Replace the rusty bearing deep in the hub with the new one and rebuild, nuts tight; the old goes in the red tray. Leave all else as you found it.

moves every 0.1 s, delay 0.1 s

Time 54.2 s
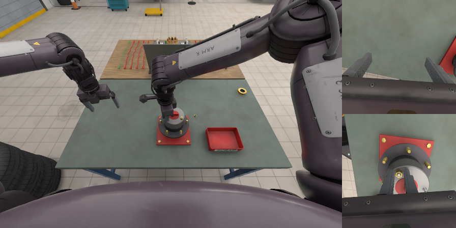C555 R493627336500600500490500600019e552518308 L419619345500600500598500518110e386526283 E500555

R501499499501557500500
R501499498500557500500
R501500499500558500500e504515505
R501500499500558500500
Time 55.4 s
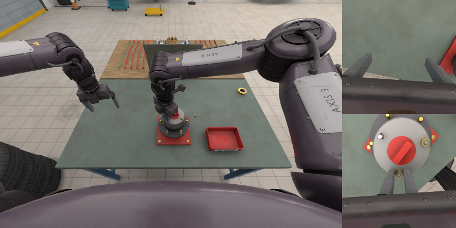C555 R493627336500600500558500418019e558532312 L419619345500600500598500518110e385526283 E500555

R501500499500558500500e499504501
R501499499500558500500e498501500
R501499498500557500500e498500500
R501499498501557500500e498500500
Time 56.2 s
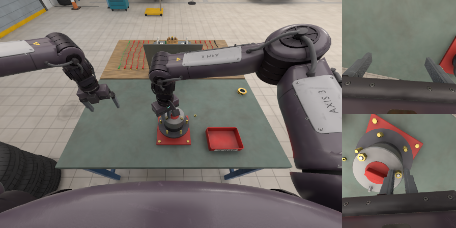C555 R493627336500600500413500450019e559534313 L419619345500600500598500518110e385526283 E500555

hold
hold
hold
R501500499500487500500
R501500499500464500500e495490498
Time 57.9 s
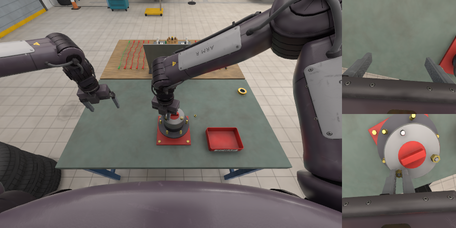C555 R493627336500600500597500477012e549514305 L419619345500600500598500518110e385526282 E500555

R501499498500443500500e499504502
R501499498500443500500e498503501
R501499498500443500500e495501500
R501499498500442500500e496501500
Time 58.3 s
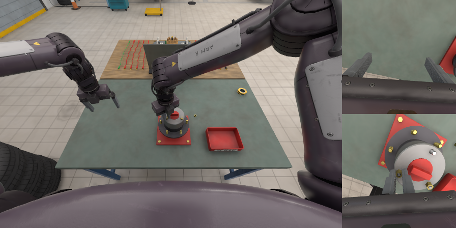C555 R493627336500600500581500559012e548513305 L419619345500600500598500518110e385526282 E500555

R501499498500443500500e498503502
R501499498500443500500e497502501
R501499499500443500500e497502501
R501499499500442500500e497502501
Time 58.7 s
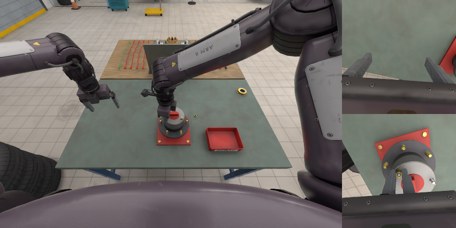C555 R493627336500600500506500600012e548513304 L419619345500600500598500518110e385526282 E500555

R501499499500443500500e497502501
R501499499500443500500
R501499499500456500500
R501499499500478500500
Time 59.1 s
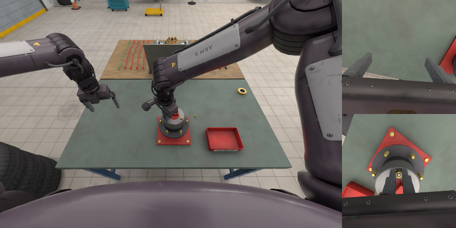C555 R492627336500600500428499569012e547512304 L418619345500600500598500518110e385526283 E500555

hold
hold
R501500499500501500510
R501500499500501500507
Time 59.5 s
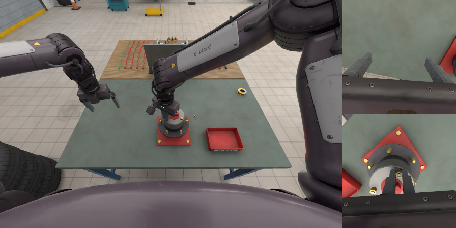C555 R493627336500600500416499554012e546511303 L419619345500600500598500518110e386526283 E500555

hold
hold
R501499499500504500500
R501499499500524500500
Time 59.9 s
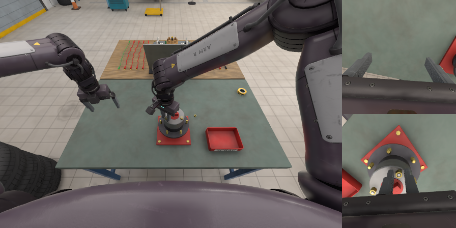C555 R493628336500600500416500554019e546511303 L419619345500600500598500518110e386526283 E500555

R501499499500545500500
R502500498500555500500
R502499499500557500500
R501499499500558500500
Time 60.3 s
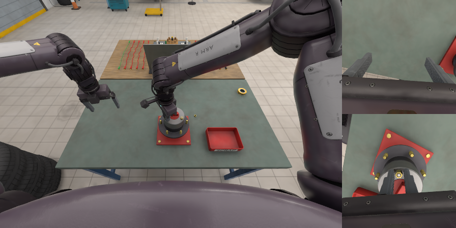C555 R493627336500600500459500591019e550515306 L419619345500600500598500518110e386526283 E500555

R501500499500558500500
R501500498500557499500
R501499498500557499500
R501499499501557500500
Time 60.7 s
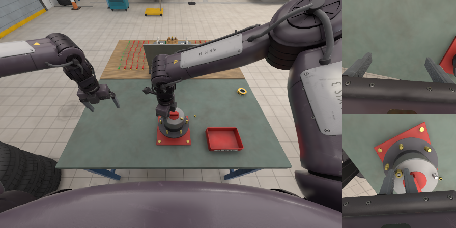C555 R493627336500600500544500590019e554523310 L418619345500600500598500518110e385526283 E500555

R501500499501557500500
R501500499500557500500
R501499499500557500500e502516504
R501499498500557500500e499505501
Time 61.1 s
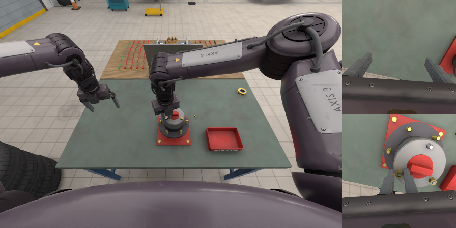C555 R493627337500600500597500524019e558531312 L419619345500600500598500518110e385526283 E500555

R501500498500558500500e498501500
R501499499500557500500e497500500
R501499499501557500500e498503501
R501499499501558500500e497503501
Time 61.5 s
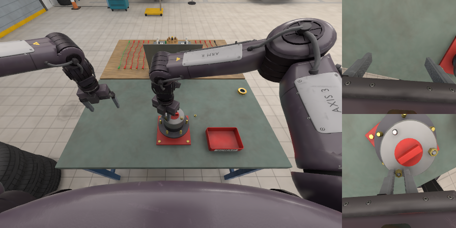C555 R493627336500600500581500442019e558532312 L419619345500600500598500518110e385526282 E500555

R501500498500557500500e497500500
R501500499500557500500e497501500
R501499499500558500500e497499500
R501499498500558500500e498500500
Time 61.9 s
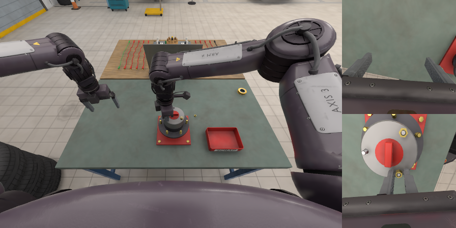C555 R493627336500600500508500400019e558532312 L418619345500600500598500518110e385526283 E500555

R501499498500557500500e498500500
R501500499500557500500e499504501
R501499499500553500481e497502501
R501500499500533500500
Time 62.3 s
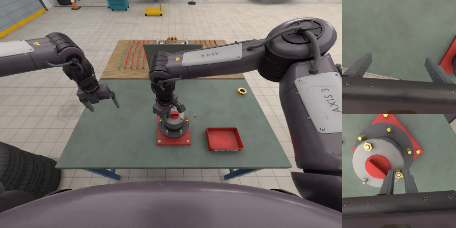C555 R493627336500600500428500430019e558532312 L419619345500600500598500518110e385526283 E500555

R501499499500512500500
hold
hold
hold
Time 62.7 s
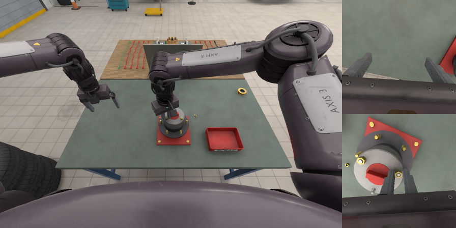C555 R493628336500600500411500455013e558533312 L419619345500600500598500518110e385526283 E500555

R501499498500495500500
R501499499500475500500e496492498
R501499499500454500500
R501499499500445501500e492485496
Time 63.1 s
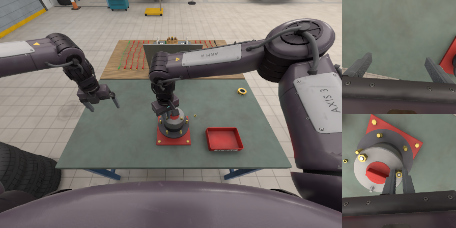C555 R493627336500600500419500441012e558531312 L418619345500600500598500518110e385526282 E500555

R501499499500443501500
R501499498500443500500
R501499498500443500500e489484494
R501499498500442500500
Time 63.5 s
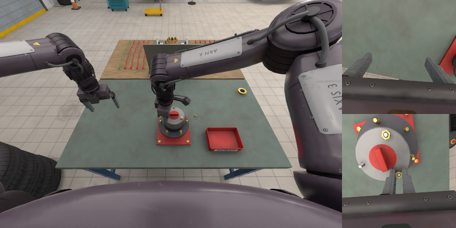C555 R493627336500600500491500400012e555524310 L418619345500600500598500518110e385526283 E500555

R501499498500442500500
R501499498500443500500e488485493
R501499498500443500500
R501499498500443500500
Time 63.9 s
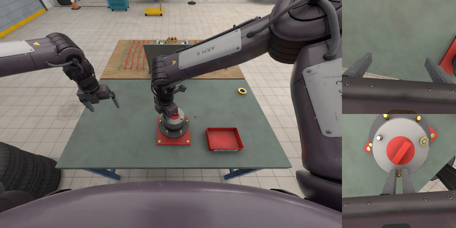C555 R493627336500600500571500430012e551517307 L418619345500600500598500518110e385526282 E500555

R501499498500443500500e494496497
R501499498499442500500e497501500
R501499498499443500500e499502501
R501499498500443500500e499503501
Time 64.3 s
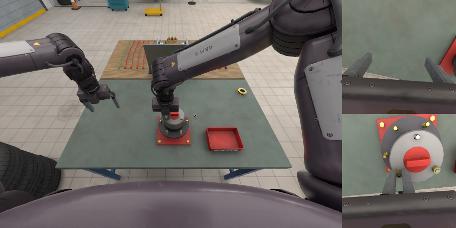C555 R493627336500600500600500509012e548513305 L419619345500600500598500518110e386526282 E500555

R501499498500443500500e498501500
R501499498499442500500e499502501
R501499498499442500500e498502501
R501499499499443500500e498502501
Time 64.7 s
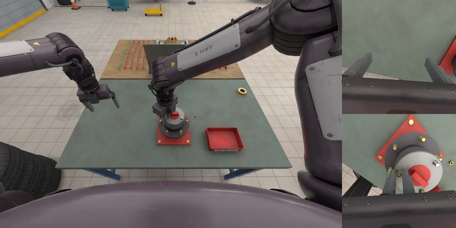C555 R493627336500600501557499582012e548513305 L419619345500600500598500518110e385526282 E500555

R501499499499443500500e499502501
R501499499500443500500e498501500
R501499499500443500500e498501500
R501499499499443500500e499502501
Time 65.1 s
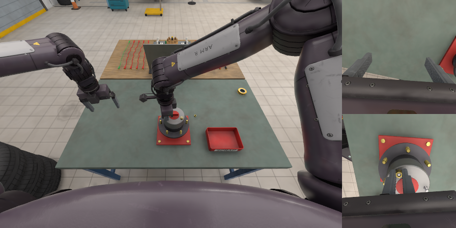C555 R493627336500600501474499596012e548513305 L419619345500600500598500518110e385526283 E500555

R501499499499446500500
R501499499500467500500
R501499499500488500500
hold
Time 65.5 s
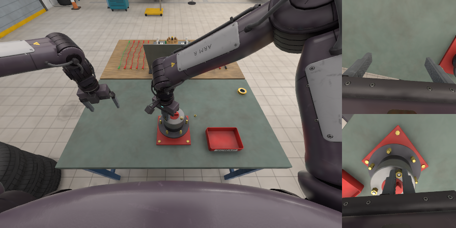C555 R493627336500600500417500556012e546511304 L419619345500600500598500518110e385526283 E500555

hold
R501499499500501500510
R501499499500501500507
R501499499500500500500
